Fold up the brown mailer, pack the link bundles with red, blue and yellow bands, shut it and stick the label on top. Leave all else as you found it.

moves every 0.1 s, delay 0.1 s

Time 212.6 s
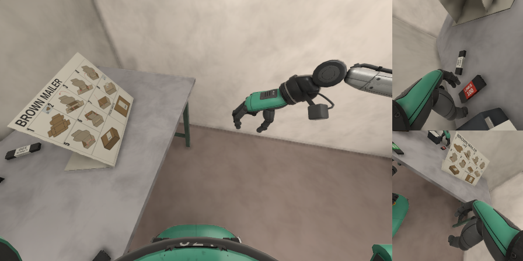C551 R542589324500600500406500534048t515515624i523578625m507578625r490540566l478539559e622531258 L305619297466593509475500403057t515489624i524417626m506417625r490460566l479461559e385575230 E500546

L503521508t500494500i500503500m500503500
L502522502t500502500r500500501
L501519500m500501500
L500512500500501500500t500502500
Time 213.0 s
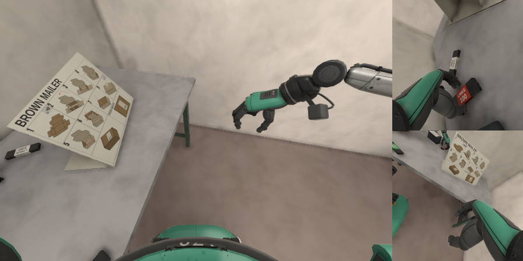C551 R542589324500600500406500534048t515515624i523578625m507578625r490540566l478539559e622531258 L306629300466593510474501403049t515485624i524421626m506421625r490460566l479461559e386576234 E500546

L500506500
L500506499499500500500
Li501499500
hold
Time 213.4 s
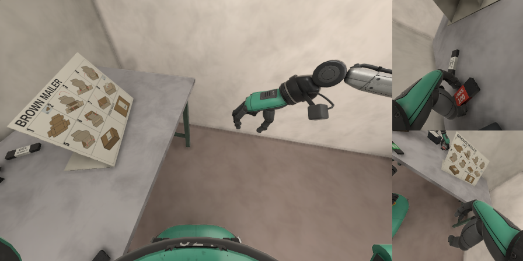C551 R542589324500600500406499534048t515515624i523578625m507578625r490540566l478539559e622531258 L305629300465593511473501404050t515486624i523422625m506420625r490460567l479461559e386576235 E500546

Lt500497500i501502500m500503500
Lt500495500i501504500m500505500
Lm500505500
Lt500496500i500505500m500505500
Lt500501500m500505500
